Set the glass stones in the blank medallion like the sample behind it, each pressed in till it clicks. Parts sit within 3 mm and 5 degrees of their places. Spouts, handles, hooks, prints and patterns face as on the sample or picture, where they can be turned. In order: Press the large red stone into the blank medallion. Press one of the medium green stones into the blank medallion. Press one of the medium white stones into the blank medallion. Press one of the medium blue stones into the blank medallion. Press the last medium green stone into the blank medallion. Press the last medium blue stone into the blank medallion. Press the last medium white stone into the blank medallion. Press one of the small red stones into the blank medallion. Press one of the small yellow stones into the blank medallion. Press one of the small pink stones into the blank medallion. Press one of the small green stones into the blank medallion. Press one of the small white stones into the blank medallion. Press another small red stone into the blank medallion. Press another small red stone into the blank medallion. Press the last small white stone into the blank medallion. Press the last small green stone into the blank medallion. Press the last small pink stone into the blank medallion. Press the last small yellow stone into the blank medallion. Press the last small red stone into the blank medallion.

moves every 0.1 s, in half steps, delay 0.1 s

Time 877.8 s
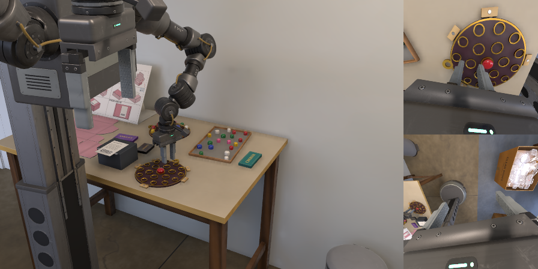C525 R469549374500600500472500404110e406472385 L467684587500600500430500429031e496583639

L568498586
L567498585
L567498585
L565500586
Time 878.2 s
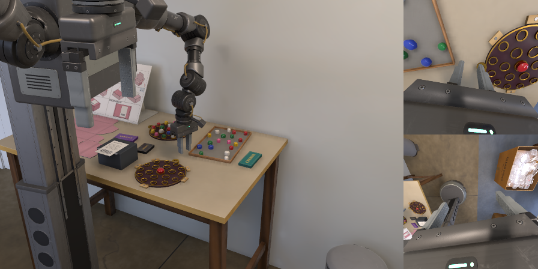C525 R469549375500600500472500404110e406472385 L482684606500600500430500429031e489568651

L565500589
L566502588
L568502586
L567502585
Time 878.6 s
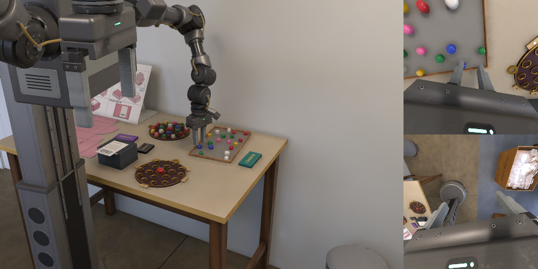C525 R469549375500600500472500404110e406472385 L497684625500600500430500429031e484561657

L566502583
L565504586
L564506585e520506487
L555508574
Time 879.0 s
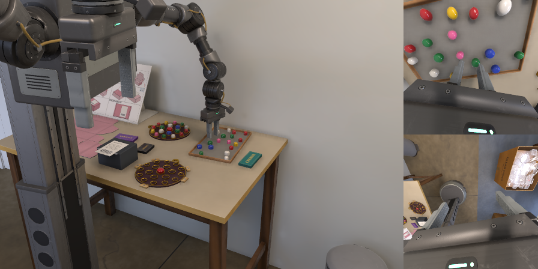C525 R469549375500600500472500404110e406472385 L511684644500600500430500429031e485560657

L546508555
L527506537
L515504519
L505502509
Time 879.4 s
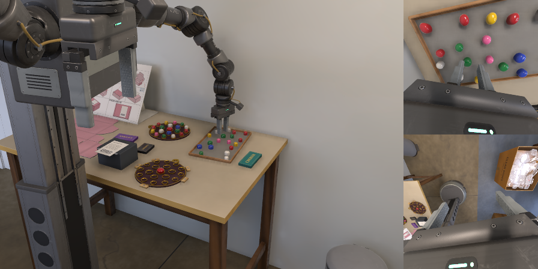C525 R469549375500600500472500404110e406472385 L522686656500600500430500429031e489562653

hold
hold
hold
L499516498
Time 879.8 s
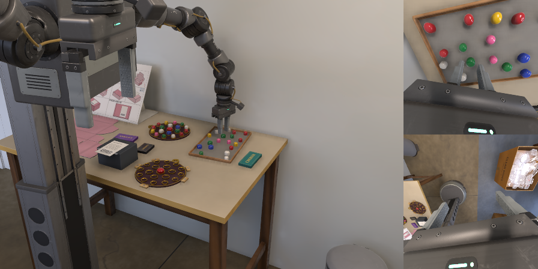C525 R469549375500600500472500404110e406472385 L522686658500600500430500429031e489563653

L499528498
L500524500
L501512502
L500504500
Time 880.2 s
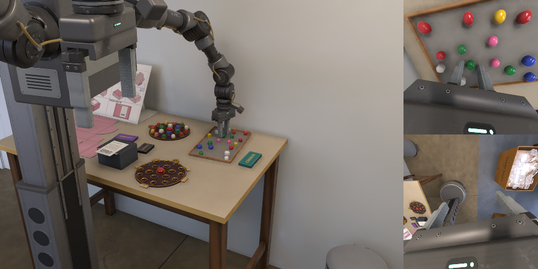C525 R469549375500600500472500404110e406472385 L522691658500600500430500429031e491566651

hold
L498500501500500500469
hold
L500500500
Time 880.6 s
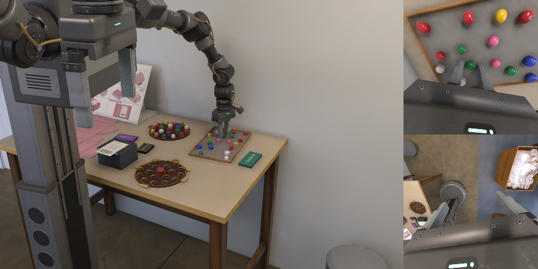C525 R469549375500600500472500404110e406472385 L522691658500600500430500429027e491567651

hold
hold
hold
L499476498
L495456494
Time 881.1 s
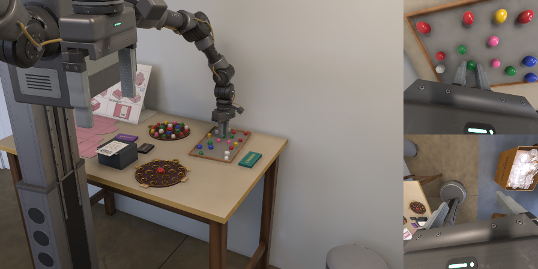C525 R469549375500600500472500404110e406472385 L522691657500600500430500429021e491567651

L474460470500498500500
L450476440
L438486421500496500500
L432492416498494501500
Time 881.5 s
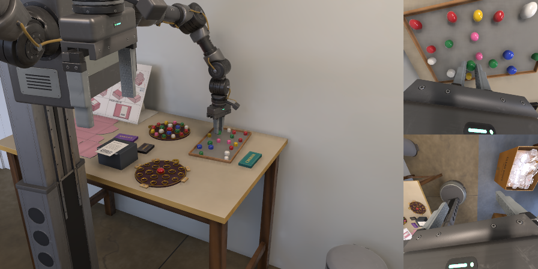C525 R469549375500600500472500404110e406472385 L515683649501600501430501428021e486560656

L429496413
L432498414498496501500
L433498415500496500500e506508495
L432500414500496500500e513514490
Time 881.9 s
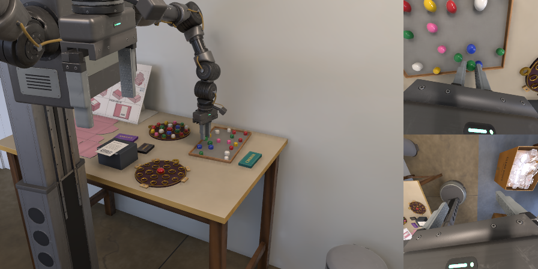C525 R469549375500600500472500404110e406472385 L499682630500600500433500426021e483559658

L430500415498496501500e513522487
L428502414498494501500e518532481
L430502415
L430504415500496500500
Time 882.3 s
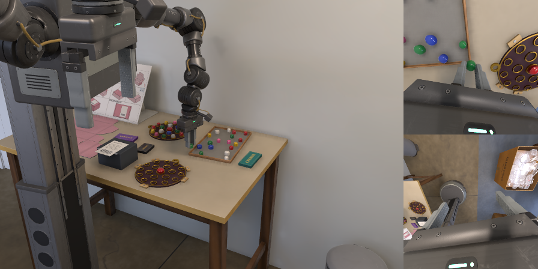C525 R469549375500600500472500404110e406472385 L484682611500600500436500423021e486563655

L431506412500496500500
L433506415498496501500
L440506427498496501500
L453508443500496500500
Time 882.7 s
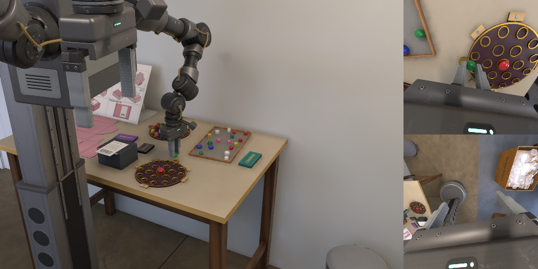C525 R469549375500600500472500404110e406472385 L469683593500600500438500421021e491576646

L470506462e519536462
L484504480
hold
L497502500
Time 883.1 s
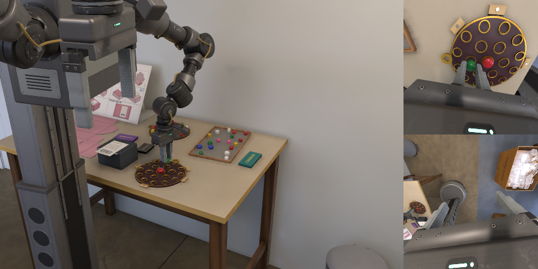C525 R469549375500600500472500404110e406472385 L463685586500600500439500421021e495584639

hold
hold
L501516502
L501530502
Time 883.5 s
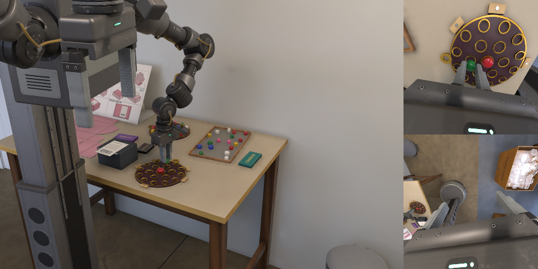C525 R469549375500600500472500404110e406472385 L463685586500600500439500421021e495585638

L502530499
L500524500
L500522500
L500522500
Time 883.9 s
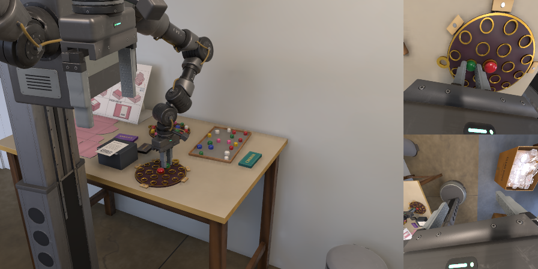C525 R469549375500600500472500404110e406472385 L463691586500600500439500421021e493588638

L500522500
hold
L500520500
hold
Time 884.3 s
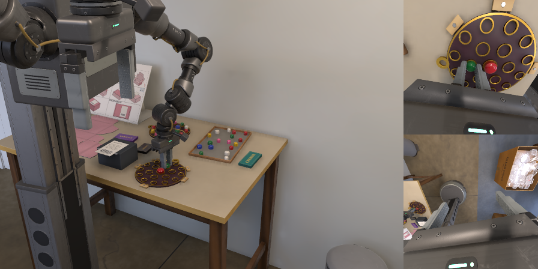C525 R468550374500600500472500404110e406472385 L463691586501600500439500421021e493588637

L500518500
L500508500
L500500500500500500510
L500498500500500500506
hold
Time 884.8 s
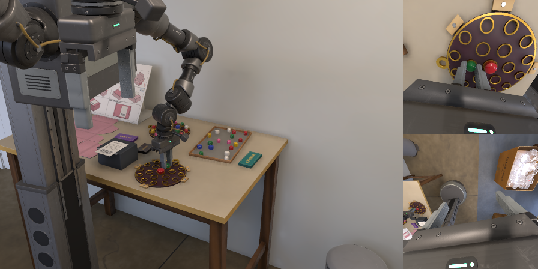C525 R469550375500600500472500404110e406472386 L464691586500600500439500421025e493588637

hold
hold
hold
L500498500
